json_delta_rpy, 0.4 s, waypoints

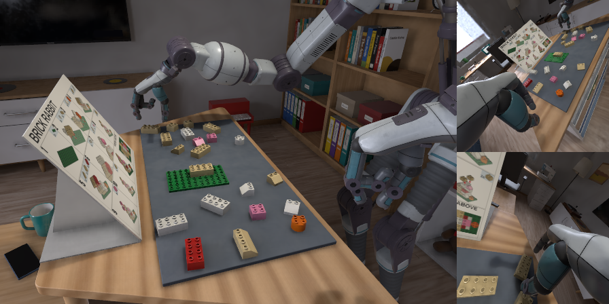R 786 -409 69, 1 0 -100, 90 -43 1, 49, tips 22 10 153, 22 105 154, 8 54 93. L 510 354 178, 0 0 -100, -85 53 0, 3, tips 21 -41 153, 24 -75 155, 8 -54 93. Camera 864 662 471, -29 -84 -47, -95 32 1

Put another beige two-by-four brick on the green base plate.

{"right": {"position": {"x": 8.7, "y": 3.6, "z": -16.1}, "thumb": {"thumb_x": -0.1, "thumb_y": 0.1, "thumb_z": 0.0}, "index": {"index_x": 0.0, "index_y": -0.1, "index_z": 0.0}, "middle": {"middle_x": 0.0, "middle_y": 0.0, "middle_z": 0.3}}, "left": {"position": {"x": 0.1, "y": -0.4, "z": 0.0}, "rotation": {"roll": 0.1, "pitch": 0.1, "yaw": -0.1}, "thumb": {"thumb_x": 0.1, "thumb_y": 0.2, "thumb_z": 0.3}, "index": {"index_x": -0.3, "index_y": -0.6, "index_z": 0.1}, "middle": {"middle_x": -0.1, "middle_y": 0.1, "middle_z": 0.0}}}
